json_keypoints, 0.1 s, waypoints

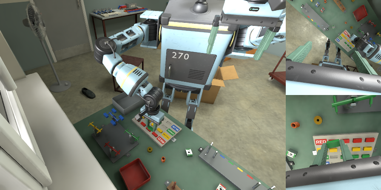R 421 -125 869, 0 0 -100, -36 -93 0, 33. L 474 98 1339, -1 0 -100, 0 -100 0, 110. Base. Camera 921 -23 1509, -74 -22 -64, -29 96 1
{"right": {"points": [421.1, -124.5, 989.1, 430.7, -100.3, 869.0, 411.7, -149.8, 869.3]}, "left": {"points": [474.3, 98.2, 1458.9, 473.7, 32.9, 1339.0, 473.6, 162.9, 1338.7]}, "base": [0.0, 0.0, 0.000]}

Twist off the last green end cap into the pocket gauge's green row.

{"right": {"points": [363.6, -86.4, 964.8, 367.0, -77.9, 844.7, 358.7, -96.2, 844.9]}, "left": {"points": [473.7, 97.8, 1458.6, 473.7, 32.7, 1338.7, 473.7, 162.7, 1338.6]}, "base": [0.4, -0.1, 0.000]}
